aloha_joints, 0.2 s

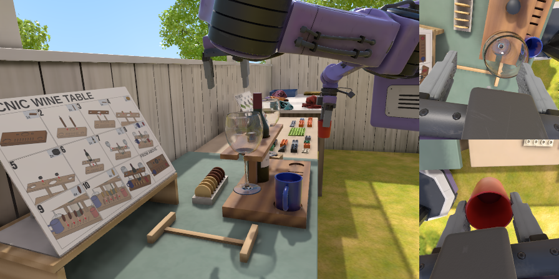R joints 129 60 31 103 -57 -68 10, 498 -355 909, 7 5 -100, 62 -79 0, 56. L joints 112 78 90 117 -31 -118 22, 431 297 1125, 11 -18 -98, -87 -50 0, 84. Torso joints 770. Base. Camera -105 809 1153, 75 -62 -24, -64 -76 -5
[1.962, 1.360, 1.579, 2.042, -0.547, -2.063, 0.386, 0.89, 2.244, 1.054, 0.536, 1.799, -0.994, -1.185, 0.175, 0.60, 0.770, 0.000, 0.000, 0.000]

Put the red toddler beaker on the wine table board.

[1.959, 1.362, 1.578, 2.044, -0.551, -2.058, 0.382, 0.89, 2.199, 0.931, 0.585, 1.904, -1.040, -1.111, 0.356, 0.57, 0.771, 0.000, 0.000, 0.000]
